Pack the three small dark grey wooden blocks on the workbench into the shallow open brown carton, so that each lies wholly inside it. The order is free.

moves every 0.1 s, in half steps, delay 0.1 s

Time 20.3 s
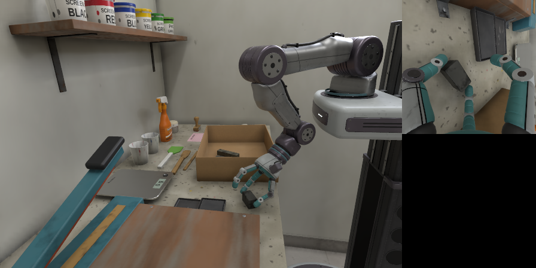C519 R529591396430566475441465572066t500460623i534520623m466520623e539505400

Rt500505500i495497500m505497500
Rt500512500i490494500m510494500
R502500502t500512500i490494500m510494500
Rt500499500i490494501m499500500
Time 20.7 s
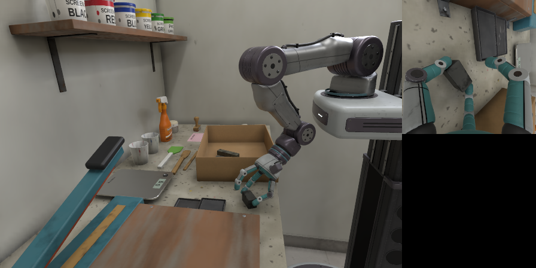C519 R529591396430566475441465572052t500466623i527515623m471517623e539505400

Rt500506498i495497498m509495497
Rt500518494i484491492m523487490
Rt500530488i475485482m534481481
Rt500531486i475486482m536480478
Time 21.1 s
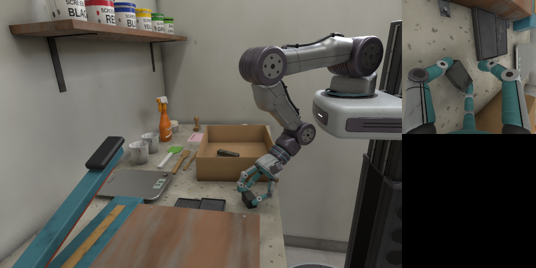C519 R529591396430566474440465572040t500467623i514508619m473516623e539505400

Rt500533485i484491489m537479477
Rt500532486i496498500
Ri502501506
hold
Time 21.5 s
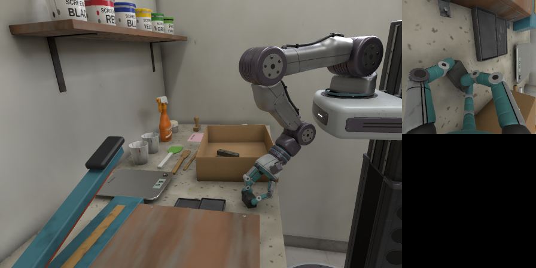C519 R529591396430566474440465572032t500469623i495497607m472516623e539505400

Rt500531486i501501501
Ri499499498
R499492504
R496480507500502500500
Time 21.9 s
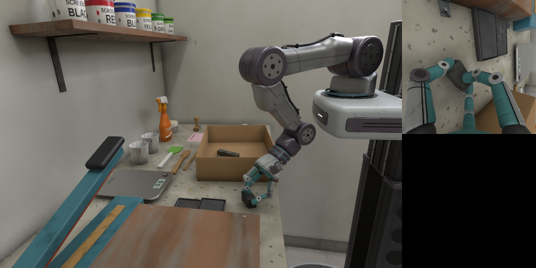C519 R529591396430566474440465572031t500468623i496498610m473516623e539505400

R487462514500506498500i500500501
R477444524500510498500
R464430535500514498500
R455422550500518498500
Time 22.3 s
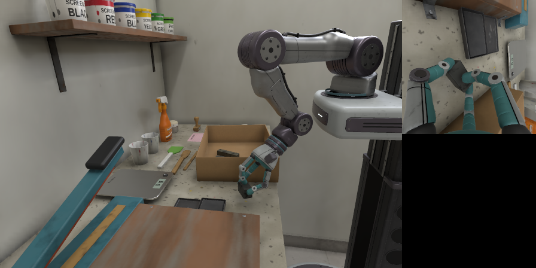C519 R524581400429567479444465575031t500469623i496498610m473516623e539492404

R450424565500524498500
R451428578500526498500
R457438589500528500500i500500499
R465448599500530500500
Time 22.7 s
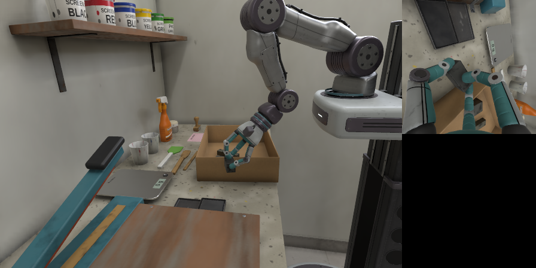C519 R515568412428568490456466583031t500469623i496498610m473516623e542476414

R477462608500532502500
R489474612500534502500
R502486617501534504500
R512498617501534504500
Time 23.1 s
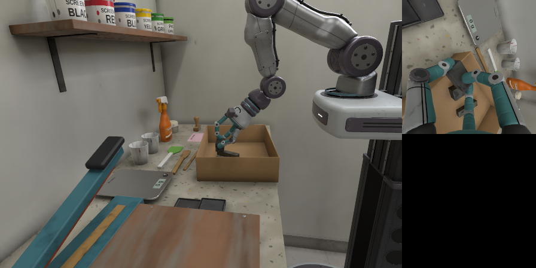C519 R511561435426567508478466591031t500469623i496498609m473516623e546465432

R522508617502534502500
R529516614502534502500
R536522612501534504500
R541528609501534504500
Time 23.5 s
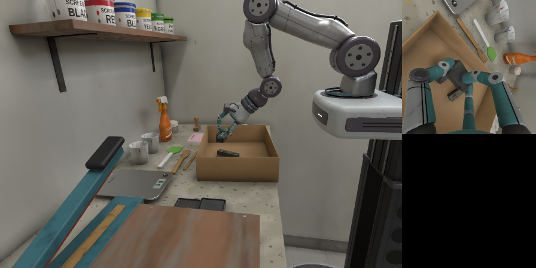C519 R517564457429566525500465594031t500469623i496498609m473516623e547470447

R543532607502534502500
R545536606502532502500
R546540602502532502500
R547544598502530502500
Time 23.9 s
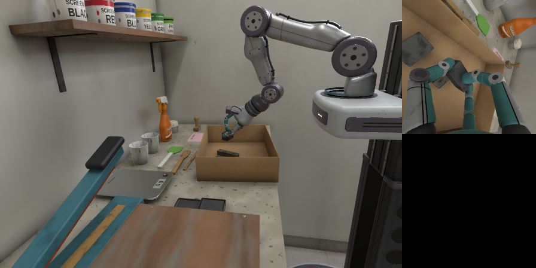C519 R524570476434564539519464591031t500469623i496498609m473516623e549476458

R545552595502530502500
R544560591502528500500
R537562575502522500500
R528560553502516500500
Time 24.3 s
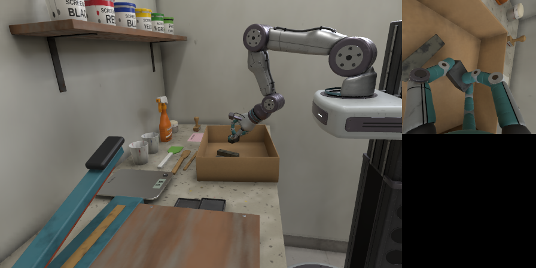C519 R533582495443563553539464585031t500469623i496498609m473516623e555490475

R516548530
R509532514500504500500
R505516505t500517495m521489492
Rt500501500m501500500
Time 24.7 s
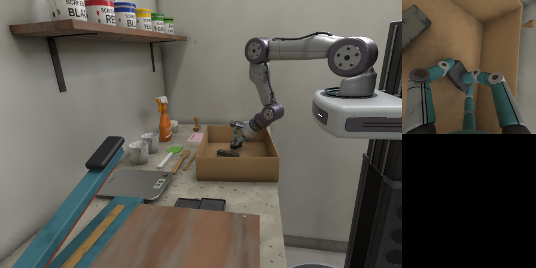C519 R535590500445563555542463583032t500469623i496498609m472516623e557498478

Rt500498500i502501500m498501500
Rt500496500i504502501m497502500
Rt500491500i517510508m493504500
Rt500490500i527516512m493504500
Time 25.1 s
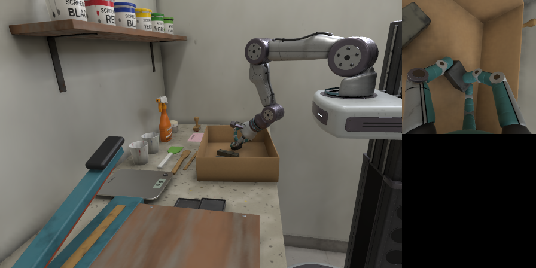C519 R535590500445563555542463583036t500464623i501500611m468518623e557498478

Rt500495500i528516511m496502500
Rt500502500i521512507m501499500
Ri513508503
hold
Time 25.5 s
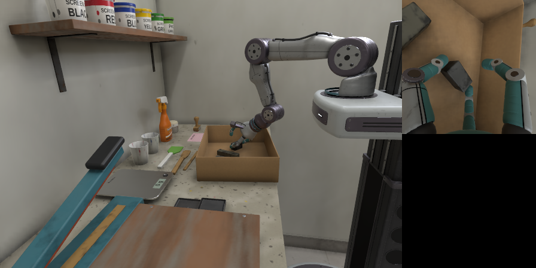C519 R535590500445563555542463583061t500461623i528516623m465520623e557498478

Ri504503501
hold
Ri502501500
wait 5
R502484498
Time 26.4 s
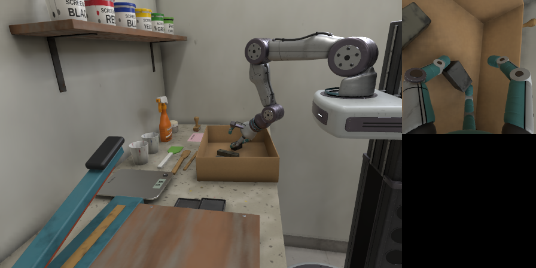C519 R535590500445563555542463583064t500462623i533519623m466519623e557498478

R505464497t500494500i505503500m495503500
R505434495t500492500i507504500m494504500
R508414493
R508394493t500497500
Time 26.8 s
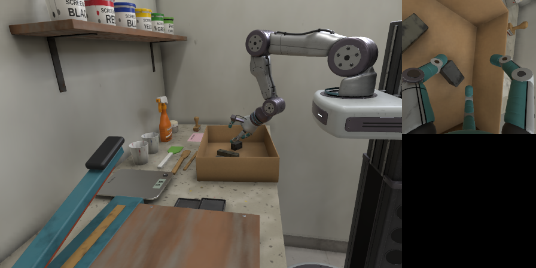C519 R536581499445563555542463583074t500456623i537522623m462522623e557491477

R507386495
R507396497
R505420497
R502454498
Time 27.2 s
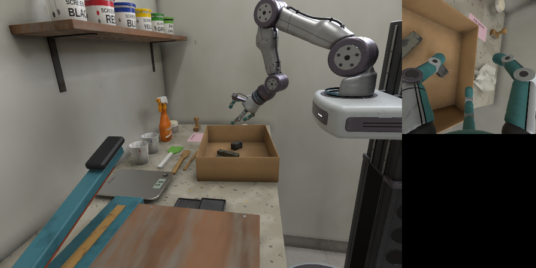C519 R537560498445563555542463583078t500454623i540523623m461523623e563469471

hold
hold
hold
hold
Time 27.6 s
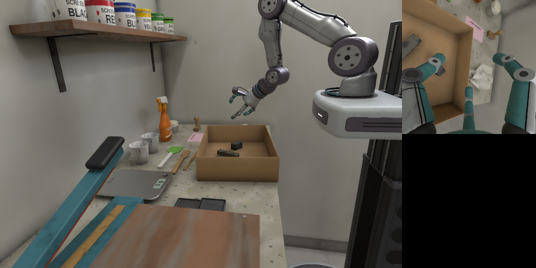C519 R537556498445563555542463583078t500454623i540523623m460523623e566463469

R502500500
hold
hold
hold
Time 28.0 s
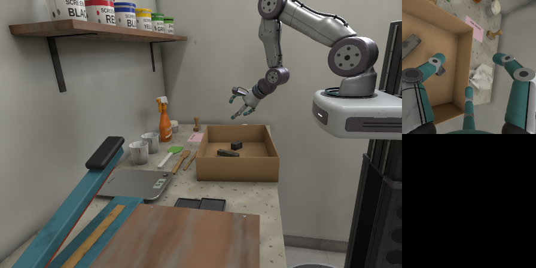C519 R537556498445563555542463583078t500454623i540523623m460523623e566463469

hold
hold
hold
hold
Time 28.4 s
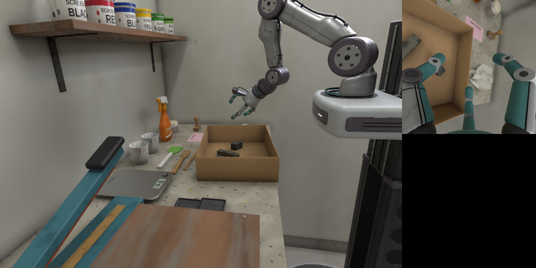C519 R537556498445563555542463583078t500454623i540523623m460523623e566463469

done
